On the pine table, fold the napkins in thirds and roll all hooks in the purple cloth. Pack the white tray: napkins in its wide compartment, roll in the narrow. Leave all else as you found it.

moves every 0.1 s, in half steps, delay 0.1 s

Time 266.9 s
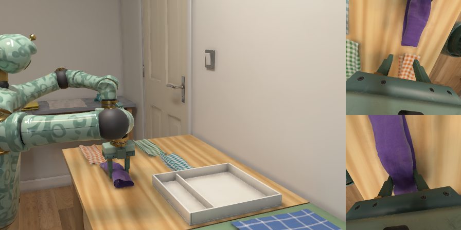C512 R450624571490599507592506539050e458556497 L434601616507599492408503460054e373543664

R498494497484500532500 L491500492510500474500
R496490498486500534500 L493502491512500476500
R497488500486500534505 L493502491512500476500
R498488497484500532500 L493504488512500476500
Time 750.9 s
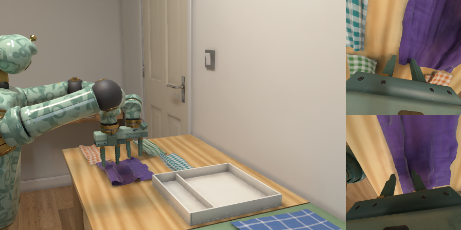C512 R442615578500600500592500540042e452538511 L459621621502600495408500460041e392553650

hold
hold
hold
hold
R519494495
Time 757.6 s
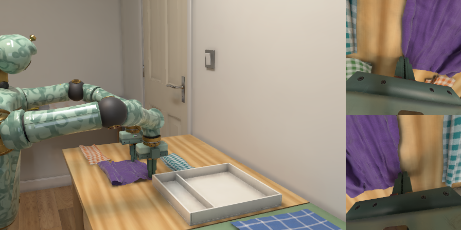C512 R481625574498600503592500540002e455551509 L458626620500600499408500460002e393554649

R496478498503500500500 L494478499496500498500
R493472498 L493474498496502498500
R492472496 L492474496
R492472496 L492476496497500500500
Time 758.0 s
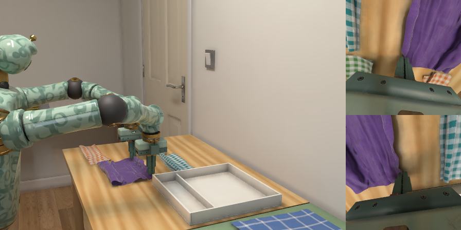C512 R479621574498600505592500540002e455548507 L456621620502600497408500461002e391552651

R491468495 L489472496
R488464494 L488470494
R485462494 L485468494
R484462492 L485468494
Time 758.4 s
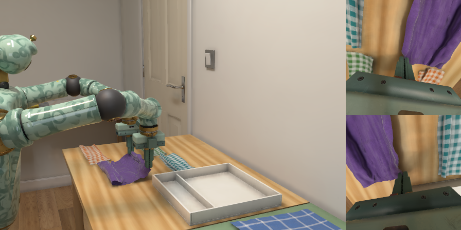C512 R477613573498600505592500540002e455543504 L454615619502600496408500461002e389549652

R480464490 L484468492
R479466489 L481470492
R477466490 L479470493
R474468490 L478472492500500500500
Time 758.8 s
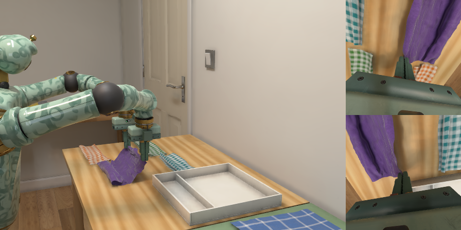C512 R473606571498600505592500540002e454538501 L450609618502600496408500461002e387545654

R472470486502502499500 L476474488500500497500
R469474486 L473478488502500496500
R469476486502500496500 L473480488502500496500
R468480484 L471482489
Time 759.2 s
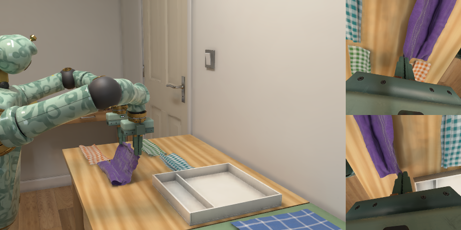C512 R467601568500600506592498539002e453534496 L445604615505600497408503461002e383541656

R465482484500500497500 L469486486500500497500
R461486482500500497500 L466486486502500496500
R459488483502500496500 L465488487
R461490482 L465490484502500499500
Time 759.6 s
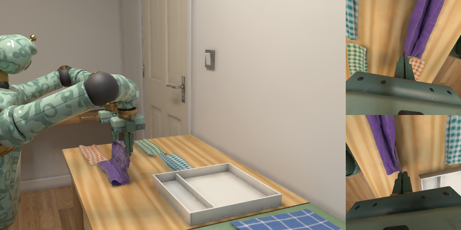C512 R459598565503600507592495539002e452531491 L438601612507600498408506460002e379540659

R469492486500500497500 L472494486502500499500
R477494490 L481496492
R486496495 L489498496
L494498499500500500500
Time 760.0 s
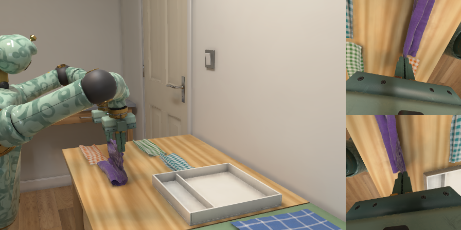C512 R454596563504600507592493539002e452529488 L434601610508600498408506460002e377539660

hold
hold
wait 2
R487500493502500499500 L489500496500500497500
R475500487 L478500492502500496500
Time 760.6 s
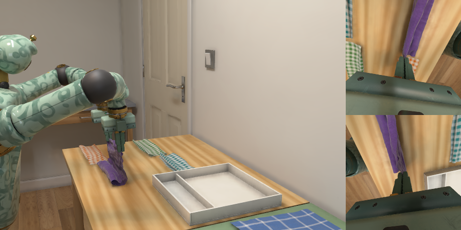C512 R454597563504600507592493539002e452529488 L434600610508600498408507460002e377539660

R469498486502500496500 L473498488
R472500486 L473498488500500497500
R473502488500500497500 L474500490500500497500
R473504488500500497500 L477502490503500498500
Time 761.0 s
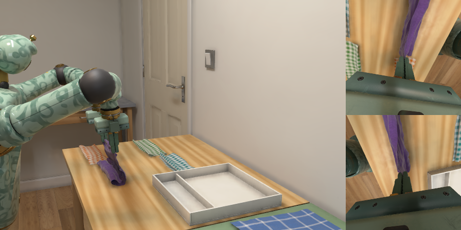C512 R448597560506599509592491539002e451528485 L429601608511599499409509461002e375539662

R473506488502500496500 L477504490503500498500
R473508488 L476508488500500497500
R474512490500500497500 L477510490500500497500
R476516488500500497500e499498498 L478514492502500496500
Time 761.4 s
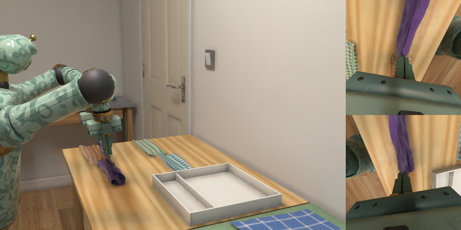C512 R442599558508599510591488539002e451528484 L424602606513599500409512461002e374539663

R477518490e500498497 L478516492
R477520490502500499500 L481518492
R480522490 L482520493
R481524492 L482522493
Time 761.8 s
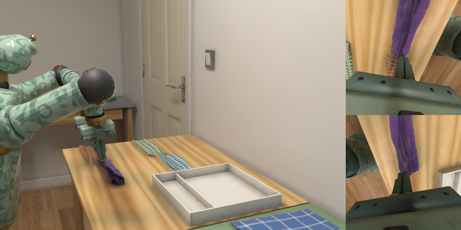C512 R437603556510599510591487539002e451529484 L420606604514599501409514461002e373541664

R481526492 L482522493
R481526492 L485522494
R487520493 L488518494
R491514495 L492514496
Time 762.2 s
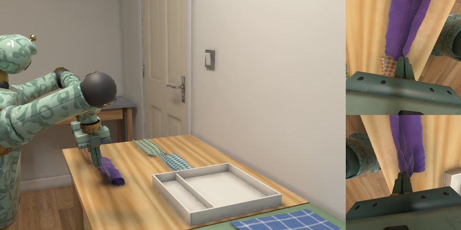C512 R434609554510599510591487539002e453531485 L417611603514599501409514461002e374543664

R496508498
L497502500
hold
R499498498
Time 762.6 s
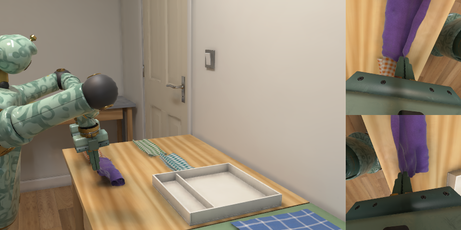C512 R433610554510599510591487539002e453532486 L416612603514599501409514461002e374544664

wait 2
R499514498 L497510500
R496528498 L496522498
R496532498 L496524498
R496526498500500503500 L494522499
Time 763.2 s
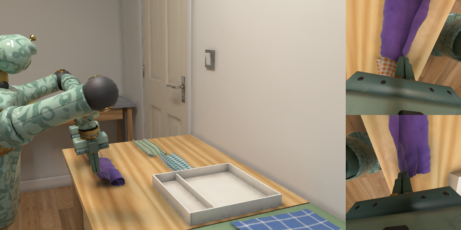C512 R433614554510599510591487539002e454535487 L416615602514599501409513461002e375546664

R496522498 L494518499500500503500
R496518498 L496514498
R497512500 L499508498
R499508498 L497504500
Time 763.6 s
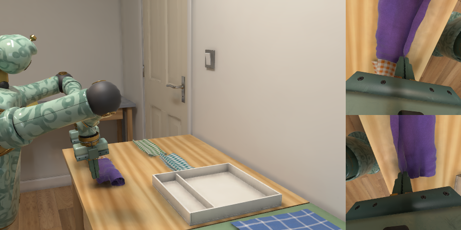C512 R432619554509599510591488539002e455537488 L415619602513599501409512461002e376548664

L497502500
hold
hold
hold
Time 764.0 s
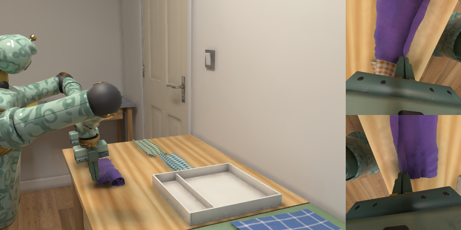C512 R432620554509599510591488539002e455538488 L415620602513599501409512461002e376548664

R500498500500500500510 L500498500500500500510
hold
hold
hold
R497500500500500500506 L500500500500500500506
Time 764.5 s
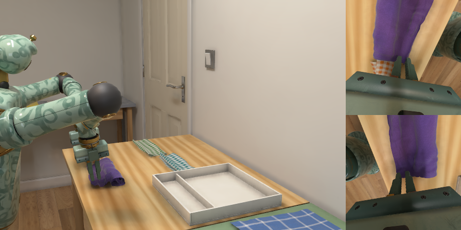C512 R433619554509599510591488539012e455538488 L415619602513599501409512461012e376548664

hold
hold
L497498500
hold
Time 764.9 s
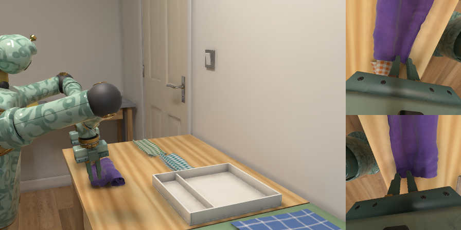C512 R432620554509599510591488539018e455538488 L415620602513599501409512461018e376548664

hold
R500498500
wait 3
R499496498 L499496498
R499490498 L499490498
R496484498 L497484500
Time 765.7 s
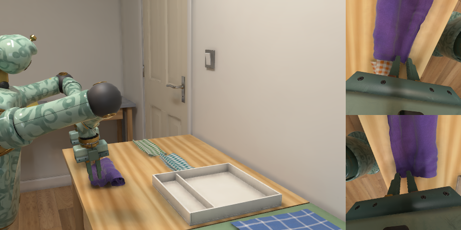C512 R432619554509599510591488539018e455537487 L415619602513599501409512461018e376548664

R496480498 L496478498
R496478498 L496478498
R497482500 L497482500
R497488500 L499488498
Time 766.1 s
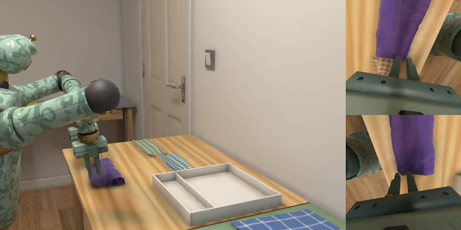C512 R432615553509599510591488539018e454535486 L414615602513599501409512460018e375545664

L499494498
hold
hold
R505494506498500501509 L502490519494500502504
R508488514498500504516 L504482538489502506507
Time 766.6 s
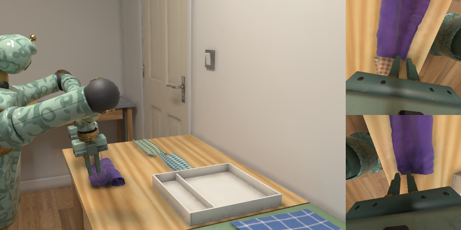C512 R432614553508599510591488539019e454535487 L414614602513599500409512461018e373545665

R509486521498500504500 L503480546486502505500
R510490520498500504506 L504482545486500505503
R510492520498500504500 L506482544488500504500
R512496521498500504506 L507484542488500504500
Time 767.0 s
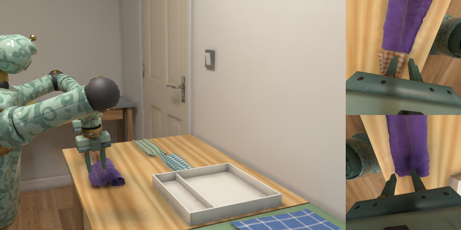C512 R434612558505600508592492539040e454534489 L415610612508599490408504460028e362547671

R510498525 L510488543488500501500
R510500530497500502505 L512492541486500498504
R511502534497500502500 L513494543486500495500
R512502539497500502505 L516494546485500494500
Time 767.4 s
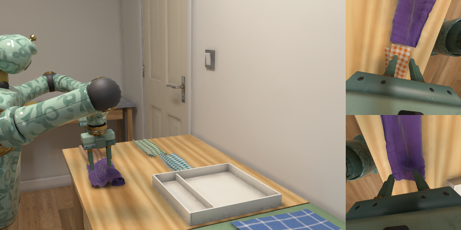C512 R437611563503600506592495539051e454535495 L418608621508598481408500461032e354549674

R512504541497500502500 L520496548484500492500
R510504543497500502504 L522496548481500492500
R509504541496500501500 L524496550480498490500
R509504538496500501500 L524496547480498490503
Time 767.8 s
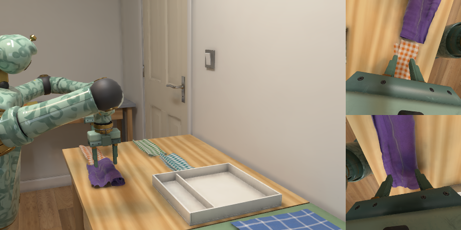C512 R439612572501600503592498539060e453537505 L422607631513594468408500461032e348553677

R509504534496500501500 L522498541484500492500
R508504529498500501503 L520498535485500494500
R506502521498500501500 L515498526488500494500e496502501
R501500512 L508498517494500495500
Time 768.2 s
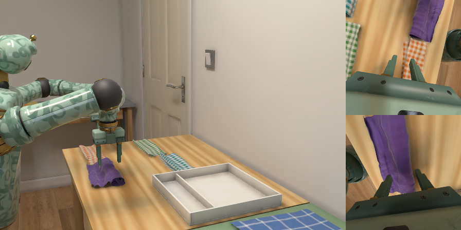C512 R441613579500600501592500539063e452538511 L427606640518588456408500460035e346555677

R499500506 L503498508498500497500
hold
hold
hold
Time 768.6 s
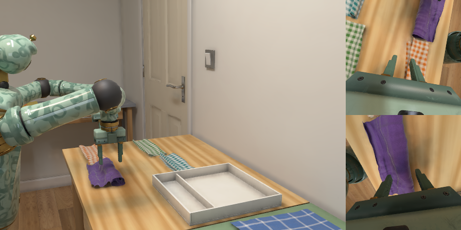C512 R441614581499600500592500539063e451538512 L428606641520587455408500461035e345555677

hold
hold
hold
L500498497
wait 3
R499500498
R499506498
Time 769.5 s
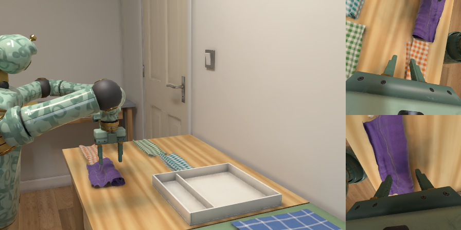C512 R441614581499600500592500539063e452538512 L428606641520587455408500460035e346555677

R499510498
R497510500
R497510500
R499510498
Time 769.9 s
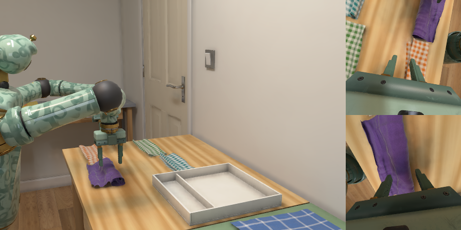C512 R441616580499600500592500539063e452540513 L428606641520587455408500460035e346555677

R499510498
R499510498
R500512500
R500512500
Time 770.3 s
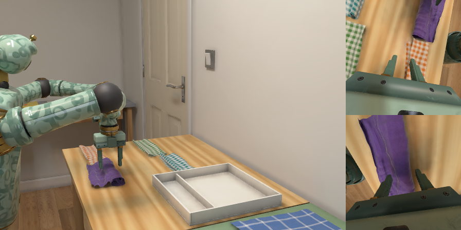C512 R441618580499600500592500540063e452541513 L428606641520587455408500460035e346555677

R499510498
R499510498
R499510498
R498510501
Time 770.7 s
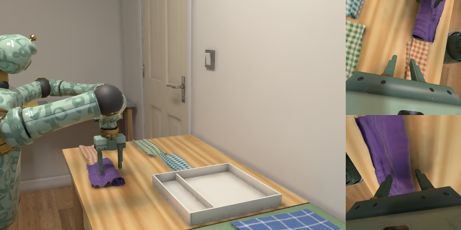C512 R441621580500600500592500539063e452543513 L428606641520587455408500460035e346555677

R498510501
R499510498
R499510498
R499510498
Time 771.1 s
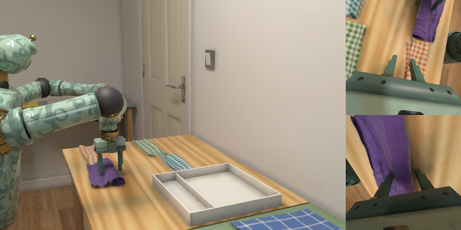C512 R441623580499600500592500539063e453544514 L428606641520587455408500460035e346555677

R500510500
R500506500
hold
R497500500
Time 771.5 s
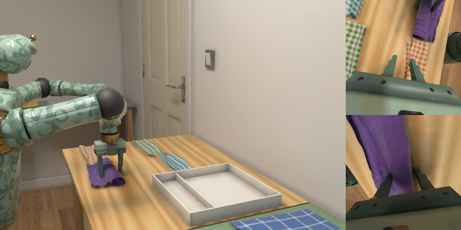C512 R441625580500600500592500539063e453545514 L428606641520587455408500460035e346555677

hold
hold
hold
R499498498500500500496
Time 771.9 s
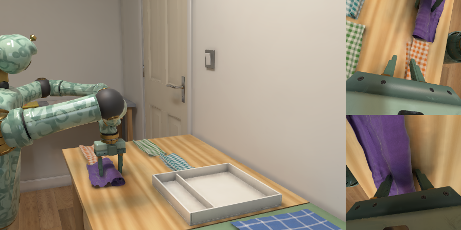C512 R441625580500600500592500539063e453545514 L428606641520587455408500460035e346555677

hold
R499500498500500500497
R500500500
R500498500500500500496
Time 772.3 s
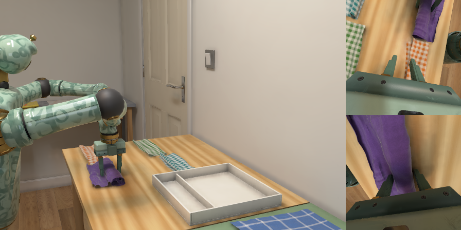C512 R441625580500600500592500539056e453545514 L428606641520587455408500460035e346555677

R499498498
hold
hold
R498500501500500500496
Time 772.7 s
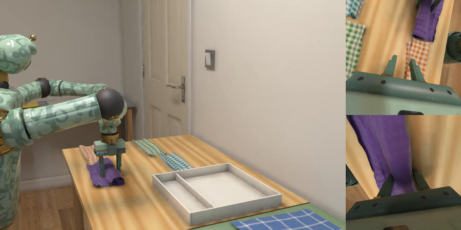C512 R441625580499600500592500540052e453545514 L428606641520587455408500460035e346555677

hold
R499498498
R499498498500500500496
hold
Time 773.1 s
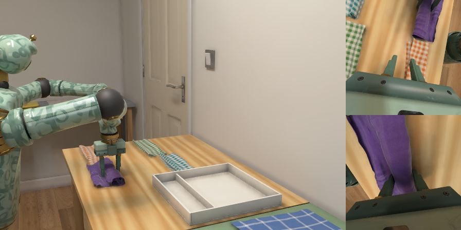C512 R441625580499600500592501540044e453545514 L428606641520587455408500460035e346555677

R497500500500500500496
hold
hold
R499498498502500499496
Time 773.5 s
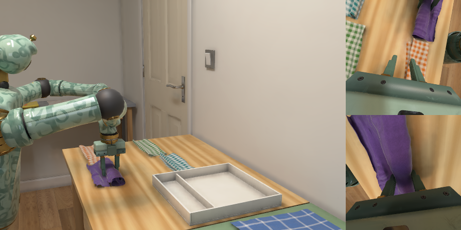C512 R441625580499600500592501540040e453545514 L428606641520587455408500460035e346555677

hold
R500498500500500500497
hold
hold
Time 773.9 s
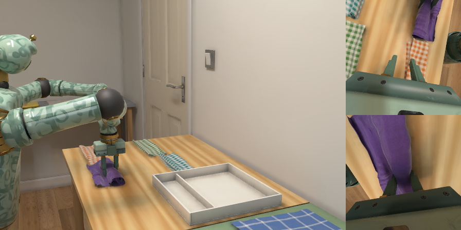C512 R441625580500600500592500540033e453545514 L428606641520587455408500460035e346555677

hold
R499500498500500500497
hold
hold
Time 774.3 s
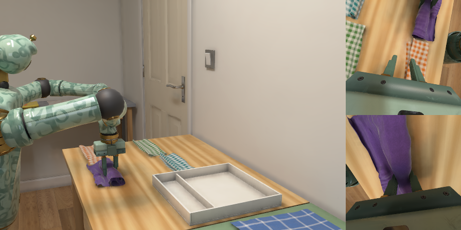C512 R441625580499600500592500540030e453545514 L428606641520587455408500460035e346555677

hold
R499498498500500500496
hold
hold
hold
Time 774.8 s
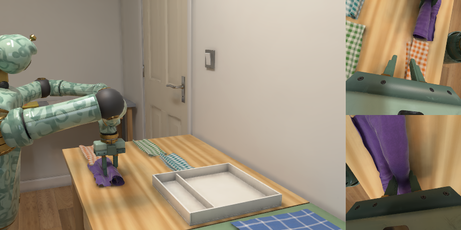C512 R441625580500600500592500540028e453545514 L428606641520587455408500460035e346555677

R499502498500500500496
hold
hold
hold
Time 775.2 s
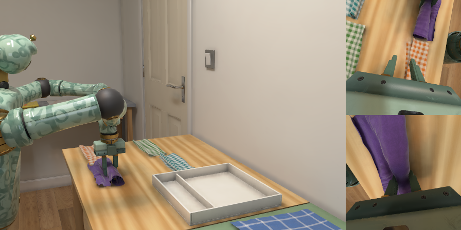C512 R441625580500600500592500540028e453545514 L428606641520587455408500460035e346555677

hold
hold
hold
hold
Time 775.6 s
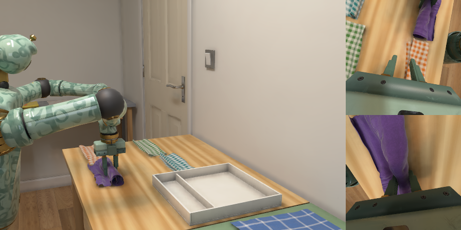C512 R442625580500600501592499539028e453545514 L428606641520587455408500460035e346555677

hold
hold
hold
hold
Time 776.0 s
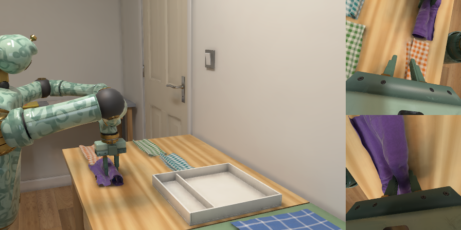C512 R442625581501600501592499539028e453545514 L428606641520587455408500460035e346555677

hold
hold
hold
hold
